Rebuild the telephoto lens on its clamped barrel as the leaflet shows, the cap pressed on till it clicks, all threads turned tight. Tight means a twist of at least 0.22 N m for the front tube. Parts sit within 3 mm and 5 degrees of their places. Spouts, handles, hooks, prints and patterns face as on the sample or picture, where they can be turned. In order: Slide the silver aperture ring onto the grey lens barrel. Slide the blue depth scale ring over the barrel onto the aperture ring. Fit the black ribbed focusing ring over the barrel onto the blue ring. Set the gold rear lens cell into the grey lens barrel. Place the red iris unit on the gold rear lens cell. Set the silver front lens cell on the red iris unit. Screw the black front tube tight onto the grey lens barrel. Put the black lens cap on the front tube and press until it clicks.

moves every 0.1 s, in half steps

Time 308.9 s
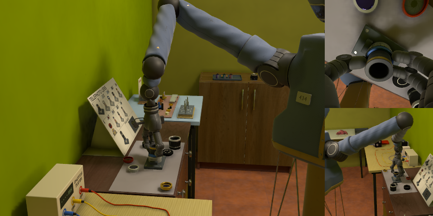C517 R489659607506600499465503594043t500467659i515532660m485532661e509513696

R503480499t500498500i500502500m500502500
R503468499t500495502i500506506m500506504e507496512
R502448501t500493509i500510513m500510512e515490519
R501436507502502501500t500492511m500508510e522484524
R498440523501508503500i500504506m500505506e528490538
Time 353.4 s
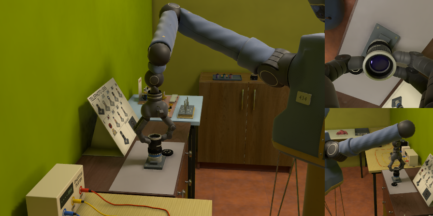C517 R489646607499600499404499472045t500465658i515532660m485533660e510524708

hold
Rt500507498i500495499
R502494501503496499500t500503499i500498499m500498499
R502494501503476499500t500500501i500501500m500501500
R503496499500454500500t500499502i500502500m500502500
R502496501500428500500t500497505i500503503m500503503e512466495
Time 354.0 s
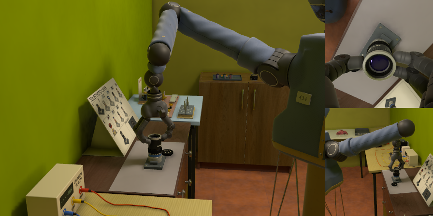C517 R489646607500600499410500457048t500464660i515534660m485534660e510523707

R502496501500412500500t500496506i500503504m500503504e514452485
R502494501500404500500t500498504
R503496499500402500500t500501499i500502504m500502504
R502498501500400500500m500501502
R502498501500402500500t500501498i500501501
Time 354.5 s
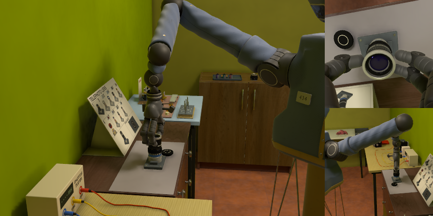C517 R489646607500600499474499404054t500462664i515538666m485539666e513514703

R501496498500402500500t500499500
R501496498500402500500t500498501
R503498499500400500500
R503498499500402500500t500499501
R503496499500402500500e501496498
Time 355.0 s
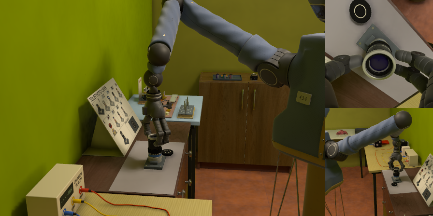C517 R489646607500600499559499419055t500460664i515538666m485539666e514510701

R503496499500402500500
R503498499500402500500
R501496498499402502500
R501496498499402502500
R503496499500402500500
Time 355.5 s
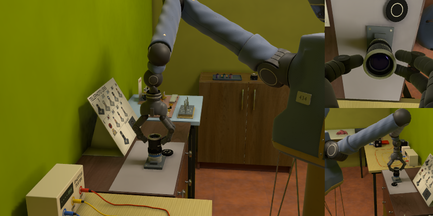C517 R488646607500600499600500495056t500460665i515538666m485539666e515506699

R504498500500402500500
R504496497500402500500
R504496500500402500500e502494496
R504498500500402500500
R504498500500402500500
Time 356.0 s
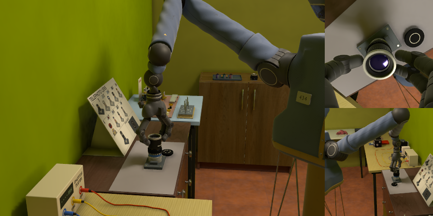C517 R489646607500600500566500575056t500460665i515538666m485539666e516503696

R503496499500402500500
R503496499500402500500
R504498500500402500500
R504496500500402500500
R504496500500402500500
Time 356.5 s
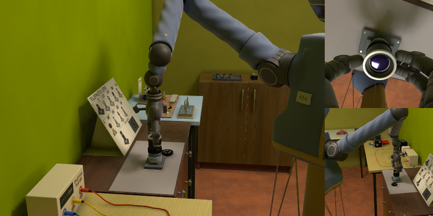C517 R489646607500600500483500598056t500460665i515538666m485539666e518498693

R503496499498402499500
R503498499498402499500
R502496501500402500500e502496496
R504498502500404500500t500503497i500495494m500495494
R504498502500420500500t500505494
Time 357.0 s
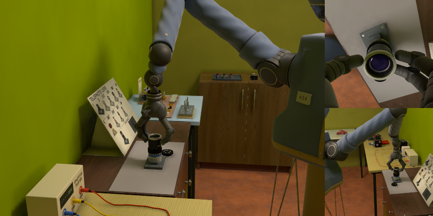C517 R489646607500600499413500549053t500461664i515537664m485537664e519494691

R504496502500440500500i500495496m500496496
R503496499499468502500i500501500m500497499
R503498499499494502500t500499504i500498500m500499500
R503498499500524500500t500503503i500495498m500496499
R503498499500550500500t500508501i500492497m500494498
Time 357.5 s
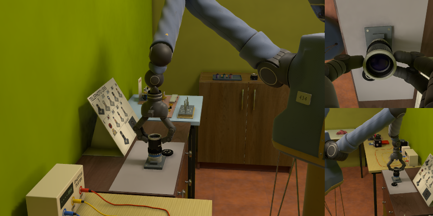C517 R489646607500600499404500529048t500463662i515534661m485533661e519493690

R504498497500574500500t500509498i500493498m500493498
R504496497500592500500t500509495i500491497m500492497
R503496499500598500500t500509494
R503496499500600500500
R503496499500598500500i500492498
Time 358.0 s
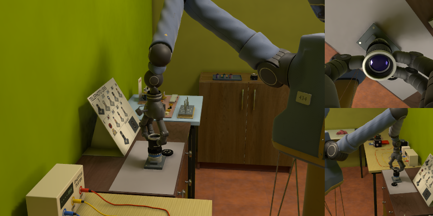C517 R489646607500600499454501589044t500465661i515532660m485532660e518497693

R503494499502600501500t500509495
R503494499502598501500
R502494496499598502500
R501494498499598502500
R501494498499600502500
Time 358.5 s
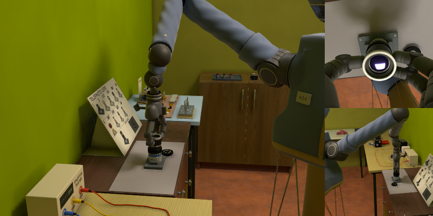C517 R489646607500600500540500592045t500465661i515532660m485532660e516501695

R501494498500600500500e491528518
R503494499500598500500
R503494499499598502500
R503494499499600502500
R502494501500600500500
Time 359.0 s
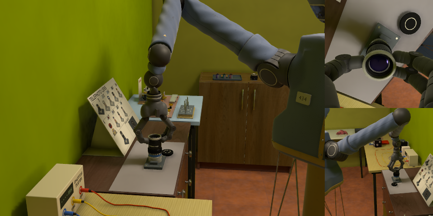C517 R489647607500600500597500525044t500465661i515532660m485532660e515506698

R500494500500598500500
R502494501499598502500
R502494501499600502500
R502494501500600500500e492522512
R503494499502598501500
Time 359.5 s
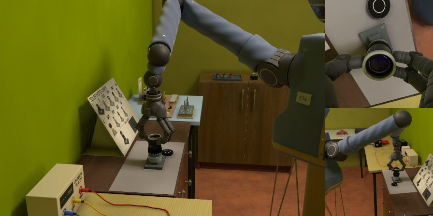C517 R489647607500600499579499439044t500465661i515532660m485532660e514510701

R503494499502598501500
R503494499500600500500
R504494502500600500500e497524516
R504494502501598503500
R504494500502598501500
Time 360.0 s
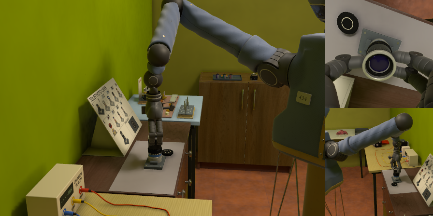C517 R489647607500600499502499400044t500465661i515532660m485532660e513513703

R504494500500598500500
R504494500500598500500e496520509
R504494500500598500500
R503494499500600500500
R504494500502594501500
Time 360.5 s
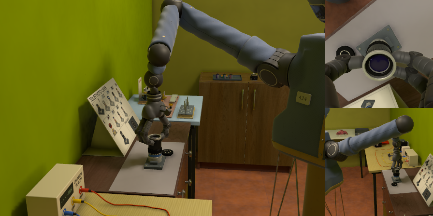C517 R489647607500600498423499436044t500465661i515532660m485532660e512517705

R504494500502578501500
R504494497500558500500e496516505
R503494499500530500500
hold
hold
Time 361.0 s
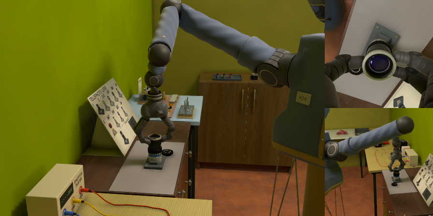C517 R489647607499600499403499474044t500465660i515532660m485532660e512518705

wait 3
R504492500
hold
hold
R504492500t500506497i500495498m500495498
R504490500500496500500t500501500i500499500m500499500
R504490500500478500500t500499501i500501500m500501500
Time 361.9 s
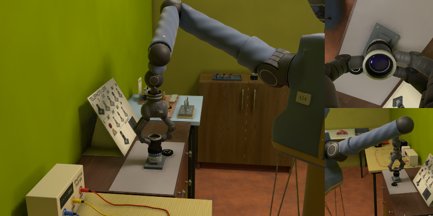C517 R489646607499600499404499472046t500464661i515533661m485533660e512518705

R504492500500454500500t500498503i500502500m500502500
R502494501500428500500t500497506i500503502m500503502e506480492
R502498501500410500500t500496506i500502503m500503503
R503496499500402500500t500500501m500502503
R503498499500402500500t500500499i500502504m500502504
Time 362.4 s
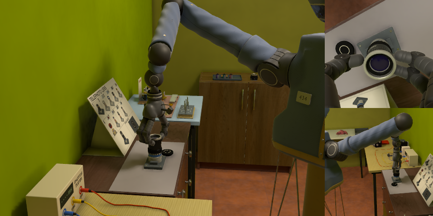C517 R489646607500600499447499415053t500461666i515537664m485537664e513513703

R500498500500402500500t500499499
R502498501500402500500t500499499i500501502
R503496499500402500500t500499499
R503496499500402500500
R500496500502402501500e501494494
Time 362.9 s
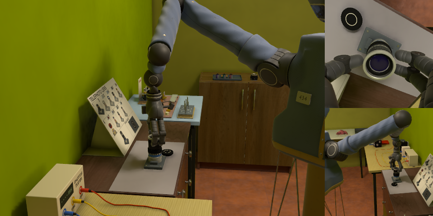C517 R489646607500600499533499406056t500460665i515539666m485538666e514509701

R501496498500400500500
R503496499500400500500
R503496499499402502500
R503498499499402502500
R503498499500402500500
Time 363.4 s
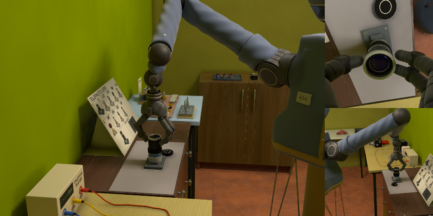C517 R489646607500600499595500468056t500460665i515539666m485538666e515506699

R504496497500402500500
R503496499500402500500
R503498499500400500500
R503496499500400500500
R504496500500402500500
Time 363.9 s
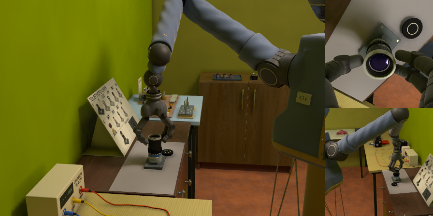C517 R489646607500600500584500554056t500460665i515539666m485538666e517501695

R504496500500402500500
R504498497499402502500
R504496497499402502500
R504496500500402500500
R504496502500400500500
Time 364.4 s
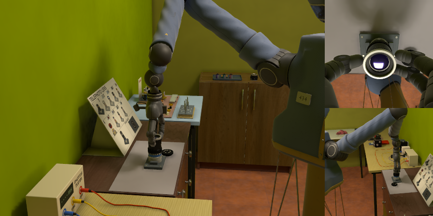C517 R489646607500600500510501600056t500460665i515538666m485538666e518496692

R504498502500400500500
R504498500500402500500
R503496499500402500500
R503496499500402500500
R502496501500402500500
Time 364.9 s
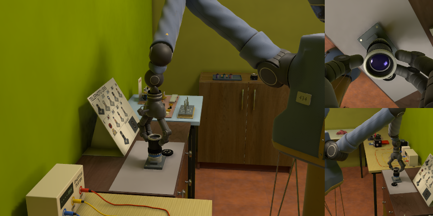C517 R489646607500600499428500570056t500460665i515538666m485538666e520492689

R504498502500406500500t500503497i500495494m500495494
R504496500500420500500t500505494
R504496500500440500500i500496495m500496495
R502498501500466500500i500501501m500502501
R503498499500494500500t500500502i500499500m500499500
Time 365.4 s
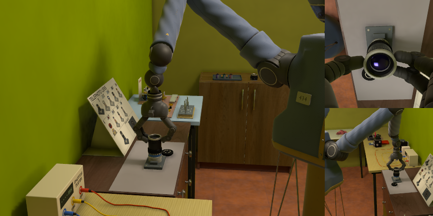C517 R489646607500600499403500523049t500464659i515536662m485535662e521489686

R503498499500524500500t500502503i500495499m500496499
R503498499500550500500t500507501i500492497m500493497
R503498499500574500500t500508499i500492497m500493497
R503496499500590500500t500508497i500492496m500492497
R503496499499598502500t500508495
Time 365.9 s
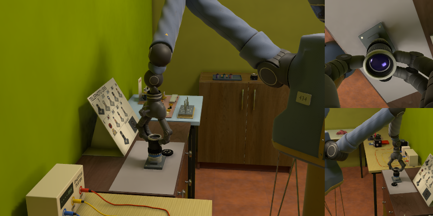C517 R489646607500600499431501573045t500466662i515533661m485533660e520492689

R503496499501600503500t500508494i500491497m500492497e487526518
R503496499502600501500i500492497
R503496499500598500500t500509495
R503494499500598500500
R503494499500600500500
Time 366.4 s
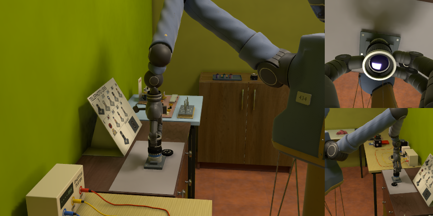C517 R489647607500600499515501599044t500465660i515532660m485532660e518497692

R503494499500600500500
R503494499499598502500
R503494499501598503500
R502494501502598501500
R502494501500600500500
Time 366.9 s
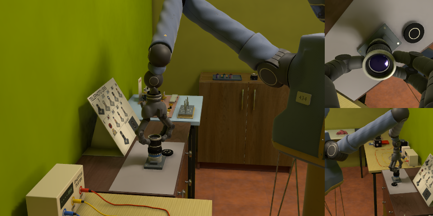C517 R489647607500600500586500550044t500465660i515532660m485532660e516500694

R502494501499600502500
R502494501499598502500
R502494501500598500500
R502494501500600500500e492526516
R504494502500600500500
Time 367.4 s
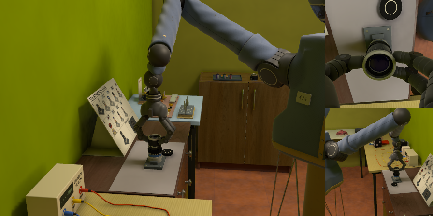C517 R489647607500600499593500463044t500465660i515532660m485532660e515505698

R504494502500598500500
R504494502500598500500
R504494502502598501500
R504494502502598501500
R504494500500598500500
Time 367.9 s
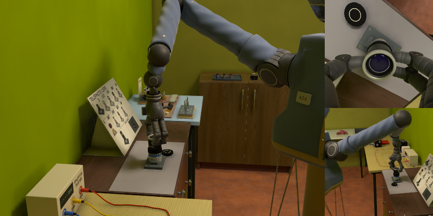C517 R489647607500600500529500404044t500465660i515532660m485532660e514509700

R504494500499600502500e494524517
R504494502500600500500
R504494500500598500500
R504494500500598500500
R504494500500598500500
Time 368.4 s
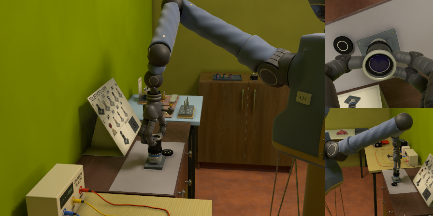C517 R489647607500600499443499418044t500465660i515532660m485532660e513513703

R504494500500598500500
R504494500502594501500e495518506
R505494498500578500500
R505494498500558500500
R504492500500532500500
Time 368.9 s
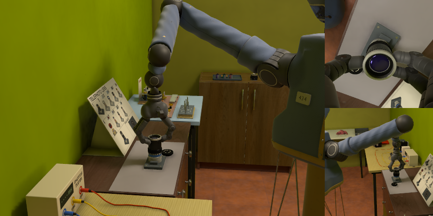C517 R489647607500600499404499473044t500465660i515533660m485532660e512516704

hold
hold
Rt500508496i500494498m500494498
R504492500500494500500t500504498i500497499m500497499
R503492499500476500500t500500501i500501500m500501500
R503492499500454500500t500498503i500501500m500501500
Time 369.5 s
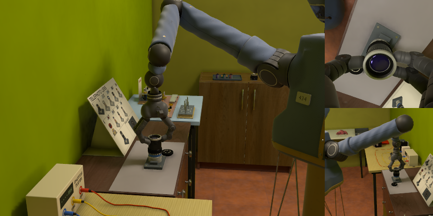C517 R489647607500600499405499469046t500465660i515534661m485533660e513516704

R503494499500430500500t500497505i500502502m500502502
R502496501500414500500t500496506i500503503m500503503
R502496501500406500500t500498504i500502503m500503503
R503496499500404500500t500501499i500503504m500503504
R503498499500404500500t500501498e499496497
